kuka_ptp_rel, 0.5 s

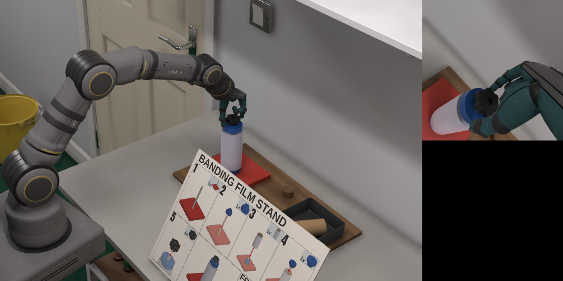R joints 15 31 4 80 3 32 -8, 621 -96 1048, 0 0 -100, 99 -11 0, 34, tips 12 7 105, 13 71 105, 5 37 62. Torso joints 589. Camera -574 -1114 2050, 61 56 -57, 68 -73 2

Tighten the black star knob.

PTP_REL {A1 1.34, A2 0.22, A3 1.40, A4 -0.19, A5 0.82, A6 0.21, A7 -2.67}
GRIP(28.3)
SET_thumb({thumb_x 0.3, thumb_y 2.2, thumb_z 0.1})
SET_index({index_x -0.1, index_y -1.9, index_z 0.1})
